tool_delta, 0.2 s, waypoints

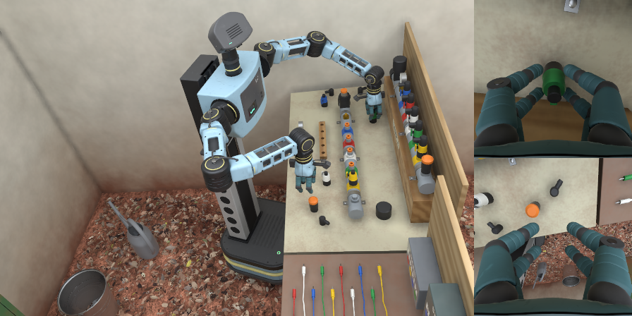R 25 1164 1069, -1 100 0, -31 0 -95, 35, tips 18 -25 131, 19 26 131, -19 25 131, -19 -25 131. L 392 1338 1621, 0 100 0, -1 0 100, 26, tips 19 21 131, 19 -21 131, -19 -21 131, -19 21 131. Base. Camera 1380, -14 67 73, 98 20 0

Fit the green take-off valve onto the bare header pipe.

R500500500t500500500i500500500m500501500r500500500 L500500501500500499489t500494500i500507500m500506500r500493500 B500500500
